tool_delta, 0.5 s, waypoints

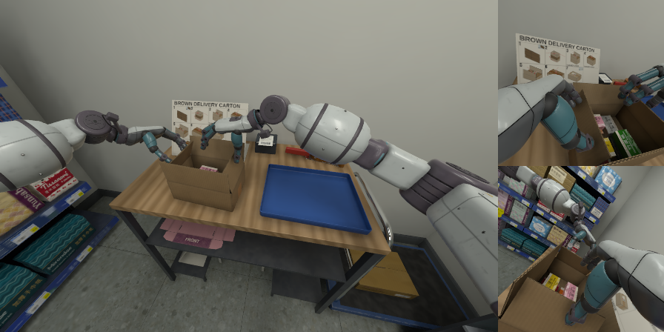R -106 337 520, -35 93 8, -91 -36 23, 110, tips 21 -9 153, 30 121 155, 6 122 155. L -290 364 554, 69 71 -15, -22 1 -98, 83, tips 21 -6 153, 28 -110 154, 5 -109 154. Base. Camera 536, 0 61 79, 100 0 0

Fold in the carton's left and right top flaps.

R502533556499500499486t501507501i500500500m500500500 L520504554503500505499t500500500i501501500m500500500 B500500500
